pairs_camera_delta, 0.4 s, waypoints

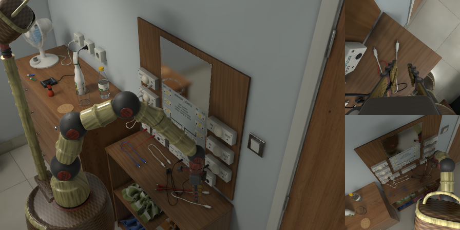R 119 396 1818, 4 80 60, -23 59 -77, 30. Base. Camera 1513, 0 -80 -60

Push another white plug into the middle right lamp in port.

position x=+47 y=+33 z=+37 rotation rx=-0.4 ry=+4.6 rz=+2.6 | base forward=+0 left=+0 turn_left=+0.0
